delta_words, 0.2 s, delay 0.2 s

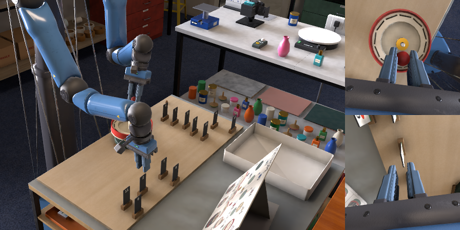R -48 925 1110, 6 99 8, -80 0 60, 19. L -106 866 1455, -13 94 -31, -93 0 37, 22. Base. Camera 1066, 3 54 84, 100 -6 0

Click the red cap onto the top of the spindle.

R right 0 L near 2 close 21 B500500500
